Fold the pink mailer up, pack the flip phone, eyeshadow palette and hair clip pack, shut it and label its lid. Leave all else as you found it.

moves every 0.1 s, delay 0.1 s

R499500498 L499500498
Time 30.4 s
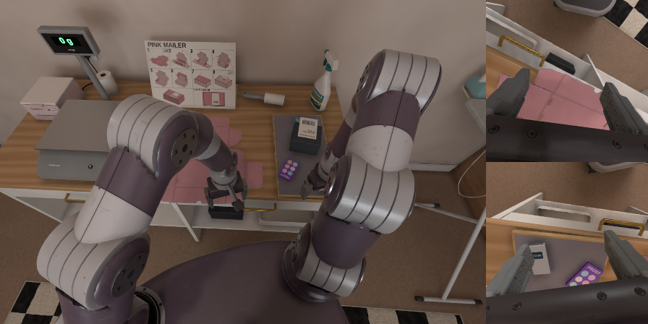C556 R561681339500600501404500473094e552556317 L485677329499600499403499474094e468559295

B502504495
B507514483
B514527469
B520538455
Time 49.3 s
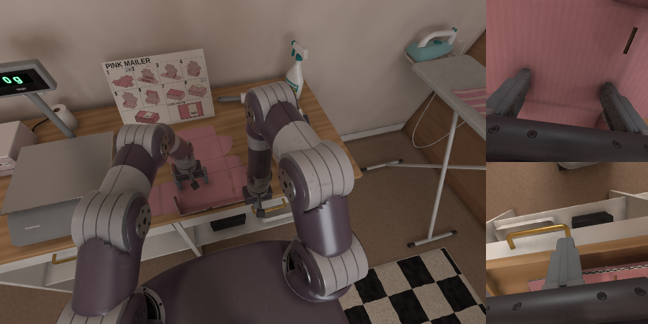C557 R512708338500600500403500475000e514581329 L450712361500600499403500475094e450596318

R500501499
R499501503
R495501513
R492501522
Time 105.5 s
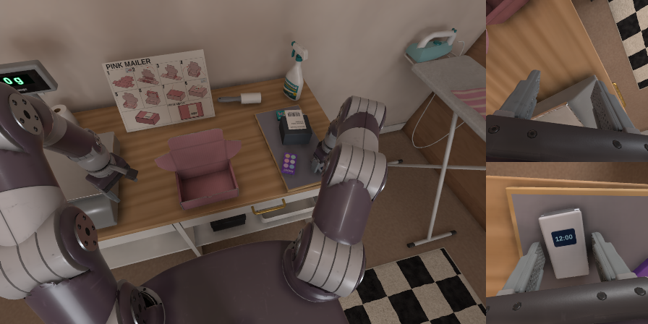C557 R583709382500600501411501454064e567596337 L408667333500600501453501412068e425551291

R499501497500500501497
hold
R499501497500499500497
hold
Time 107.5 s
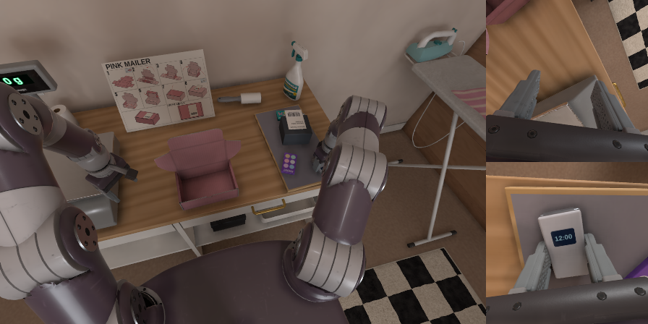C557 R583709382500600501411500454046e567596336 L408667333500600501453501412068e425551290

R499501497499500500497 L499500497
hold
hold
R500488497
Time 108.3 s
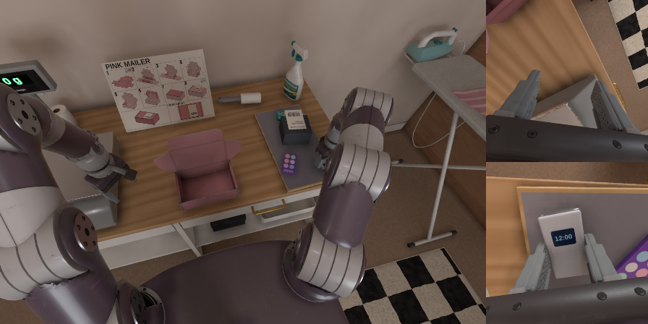C557 R582698381500600500411500454046e566587334 L407666332500600500453500412068e425550289

R482456494500500500497
R467473491500501501497
R453491489500502501497
R447499488500503500497
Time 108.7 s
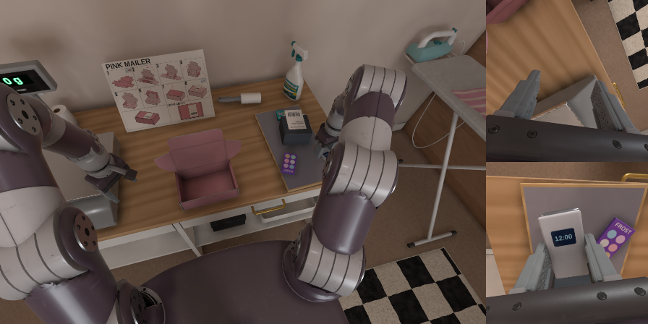C557 R574681379500600501411500455046e560571329 L407666332500600501453501412068e425551290

R447500487499503500497
R447500486499502501497
R447501486500502501497
R447501486500503500497
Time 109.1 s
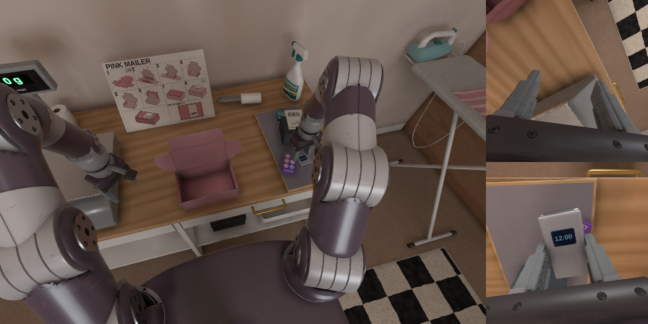C557 R551681375500600500409500458046e547566328 L407667332500600500453501412068e425551290

R447500487500503500497
R447501486500502501497
R447501487501502501497
R448502488500503501497
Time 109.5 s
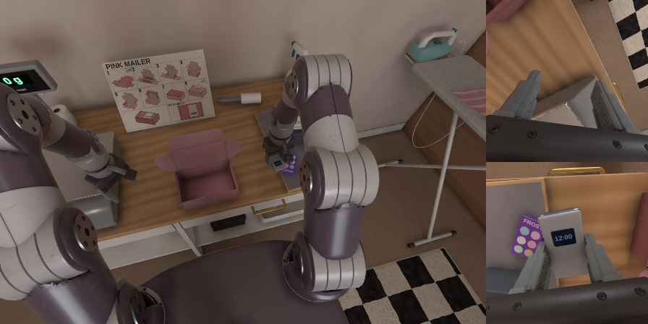C557 R527681370501600500408501462046e532564326 L407666332500600501453501412068e425551290

R447502488500503501497
R447502488500502501497
R447502489500502501497
R446502490500503500497
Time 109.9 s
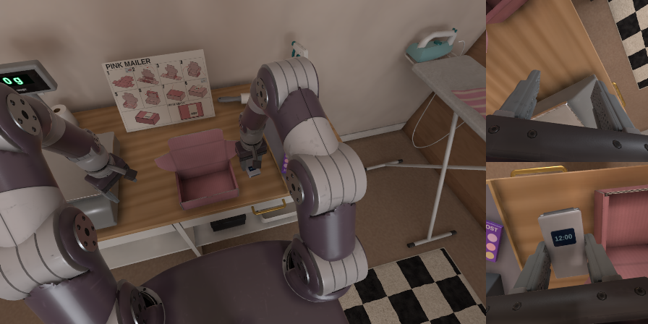C557 R504682365500600500406500465046e518565324 L408667332500600501453501412068e425551290

R447502489500503500497
R447503489501502501500
R447503489501502501500
R447502489500503501500
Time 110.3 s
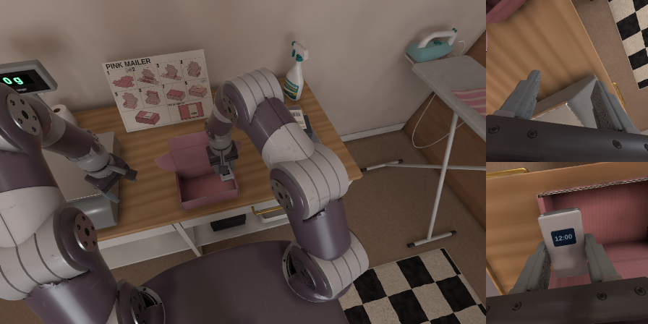C557 R480683361501600500405501469046e504569320 L408667332500600501453501412068e426551290

R449504489500503501500
R457511491
R469516493500501501500
R484512495
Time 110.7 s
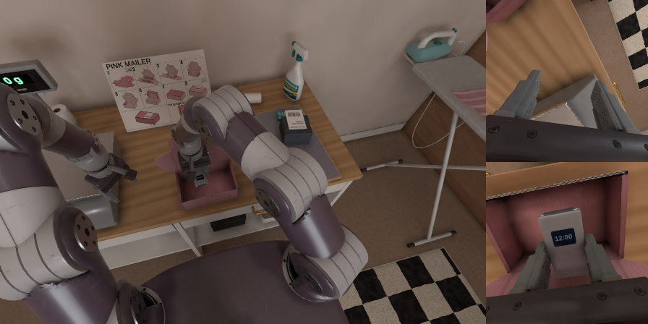C557 R459685358501600500404501472046e492576317 L408667332500600501453501412068e426550290

R496504497501501501497
R501500498501500501497
hold
R501500499500500500497
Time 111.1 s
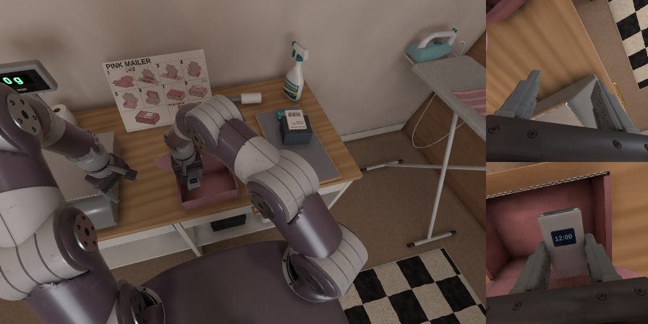C557 R454689357500600500404500473046e489580317 L408667332500600501453501412068e426550290

R501500499500501500497
hold
R502500498500500500497
R502499498500500500497
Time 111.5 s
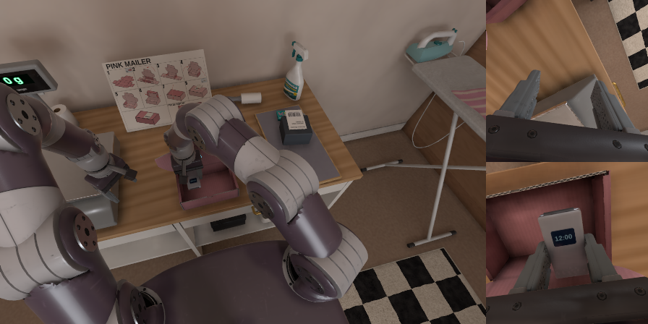C557 R454689357500600500404500474046e489580317 L408667332500600501453501412068e426551290

R502501498
R502509498501500500497
R502519498501500500497
R503531498500500500500
R502539498
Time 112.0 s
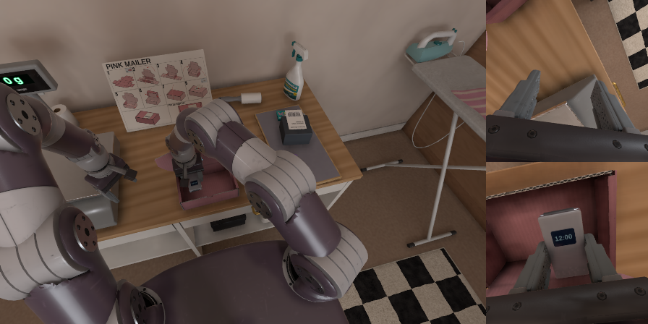C557 R454694357500600500404500474046e488583318 L408667332500600501453501412068e426551290

R502539498
R502534497
R503522497
R503510497501500501497
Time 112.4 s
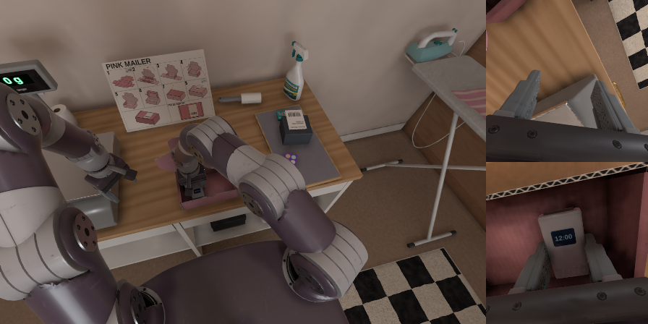C557 R454710357501600500404500474046e486597320 L408667332500600501453501412068e426550290

R502503498
R502501498500500500500
hold
hold
hold
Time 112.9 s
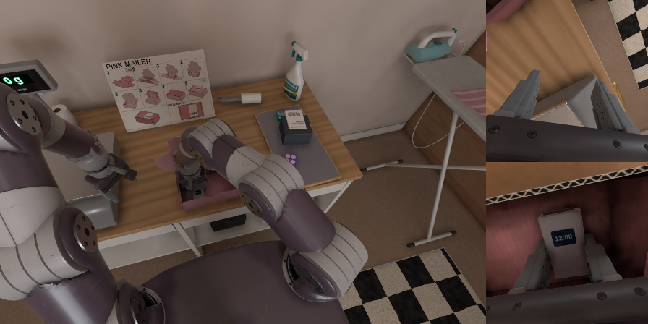C557 R454712357499600500404500474046e486599321 L408667332500600501453501412068e426551290

hold
hold
hold
L503500499
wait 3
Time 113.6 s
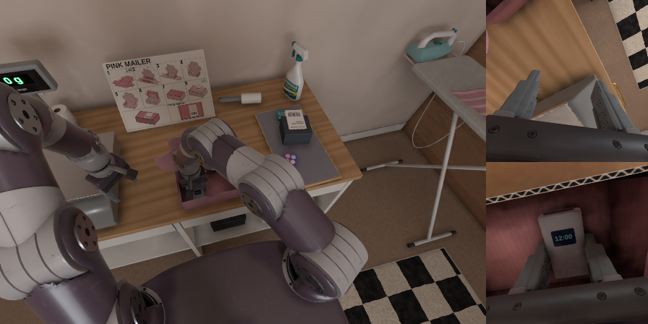C557 R454712357499600500404500473046e486599321 L408667332500600501453501412068e426550290

R502501498500500499512
hold
R501501498
R501501498500500500500
R501491499
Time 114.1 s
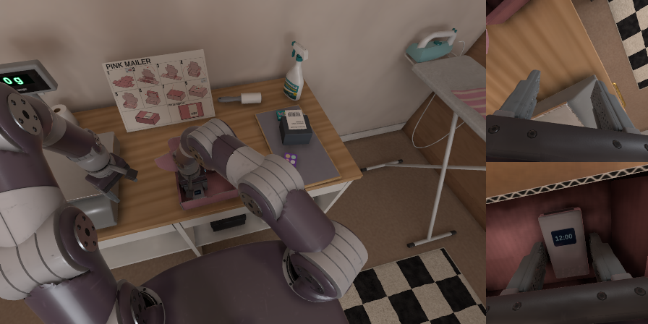C557 R454712357500600500404500473058e486599321 L408666332500600501453501412068e426550290

R502473499
R502457498
R502450498
R507449500500501500500
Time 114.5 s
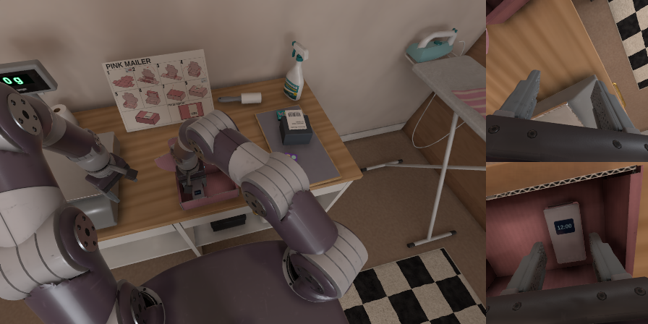C557 R455701357500600500404500473058e487589319 L408667332500600501453501412068e426550290

R517454502500502500500
R530467505500504499500
R544485508500507499500
R552496509500508500500
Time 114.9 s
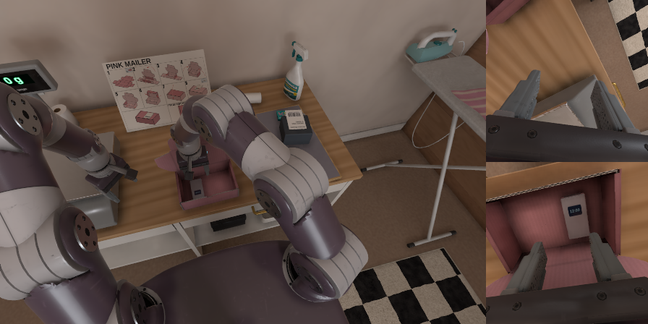C557 R461682359500600501403500477058e494573317 L408667332500600501453501412068e426550290

R554500509499508500500
R555500509499508499500
R555500509500508499500
R554500509500508499500
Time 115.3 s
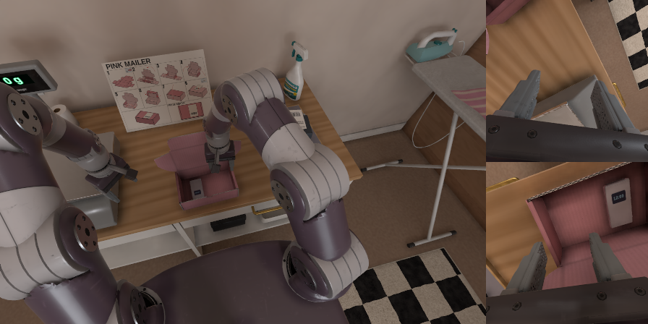C557 R484681363499600500401499489058e507568321 L408666332500600501453501412068e426550290

R553500510500508500500
R554501511501508500500
R554501512501508499500
R553501514500509499500
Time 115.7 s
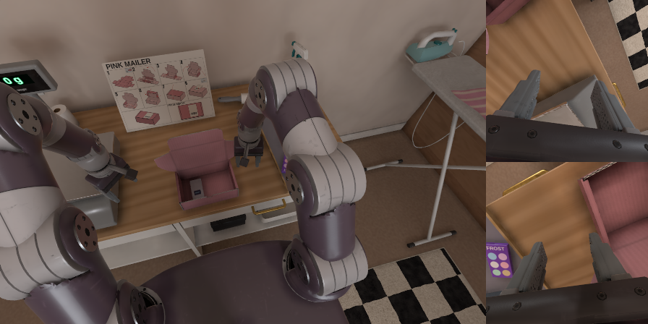C557 R508681368499600500400499501058e521566324 L408666332500600501453501412068e426550290

R552502516500509499500
R552503518500508499500
R551503519500508500500
R549503517500507500500
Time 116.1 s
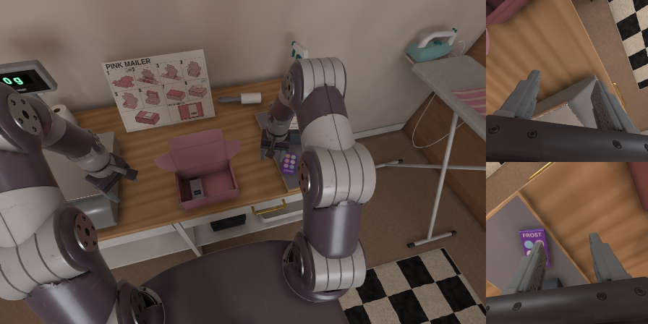C557 R530682375499600500401499514058e535568329 L408666332500600501453501412068e426550290

R545503516501507499500
R532502511501505499500
R515501504
hold
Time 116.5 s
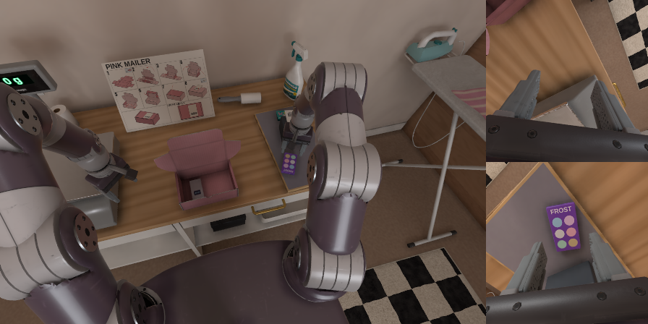C557 R548683382499600500403499523058e545572332 L408666332500600501453501412068e425550290

hold
hold
hold
hold
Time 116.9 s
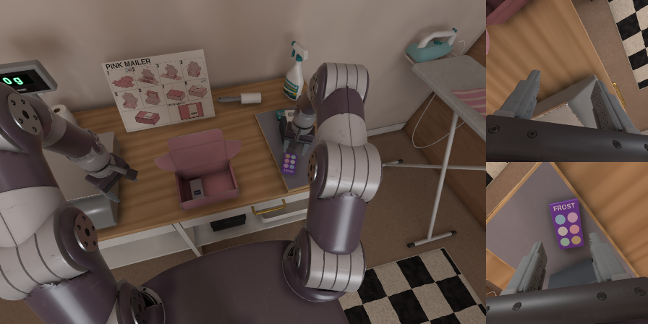C557 R550683383500600500403500523058e546572332 L408666332500600501453501412068e426550290

hold
L499501498
hold
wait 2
R502512506500501500511
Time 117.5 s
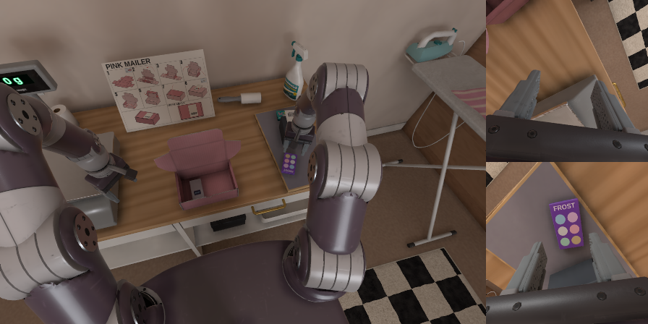C557 R550683383500600500403500523058e546572332 L408667332500600501453501412068e425551290

R504525514
R504535512
R502539506
R501538500
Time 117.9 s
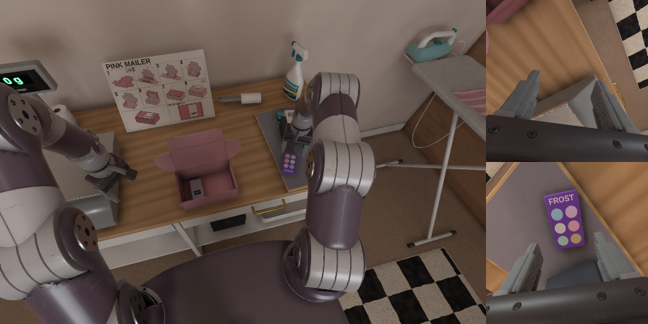C557 R551692388500600499403500524069e547582337 L408667332500600501453501412068e425551290

R500536497
R500528496 L500500497
R500518497
R500509498
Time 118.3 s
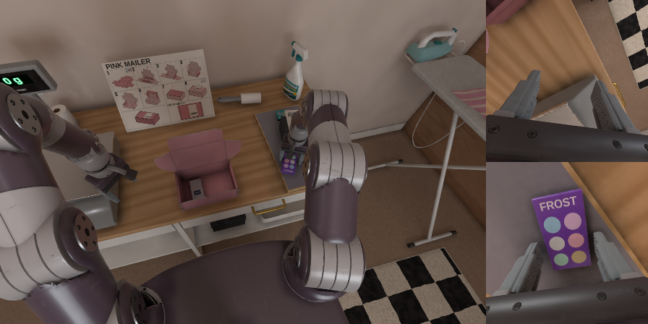C557 R551708388500600499403500524069e547595340 L408666332500600501453501412068e425550290

hold
hold
hold
hold
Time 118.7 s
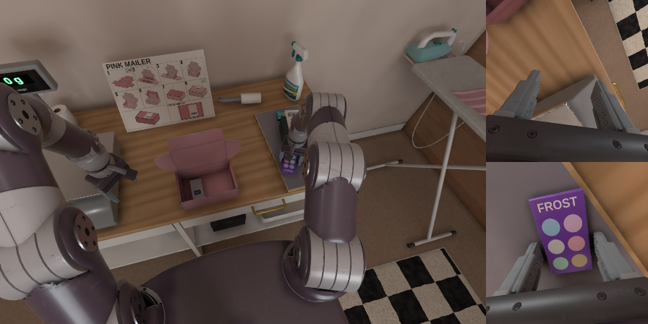C557 R551709389500600501403500524069e547596341 L408666333500600501453501412068e425551290

R500502497499500500497
R500500497
R500500497500500500497
R500500497500500500497
